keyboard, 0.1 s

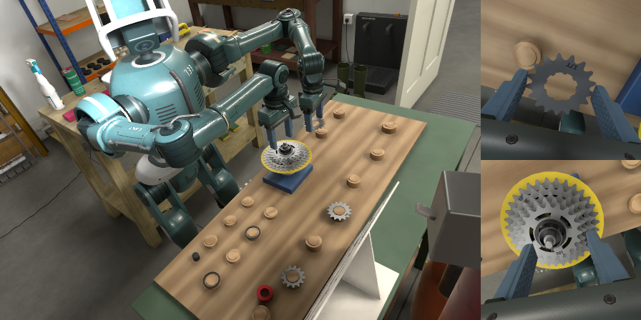R 19 597 765, 1 100 1, -74 2 -68, 56. L 139 666 925, 1 100 0, -56 1 -83, 72. Base. Camera 774, -11 65 75, 99 17 0

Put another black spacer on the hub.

R> a12 f4 s18 L> a12 r14 s16 e2 x6
